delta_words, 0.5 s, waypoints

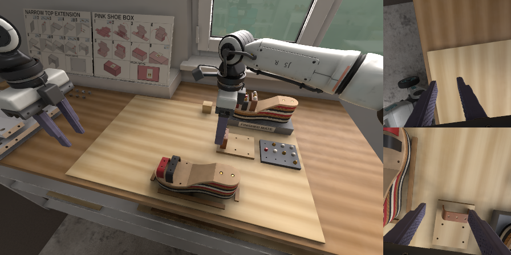R 97 381 375, -1 100 -1, 24 1 97, 85. L -333 330 304, 0 100 0, 24 0 97, 40. Base. Camera 481, 0 70 71, 100 0 0

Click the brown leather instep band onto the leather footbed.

R right 24 down 10 away 19 tipaway 0 L right 0 tipaway 0 B500500500
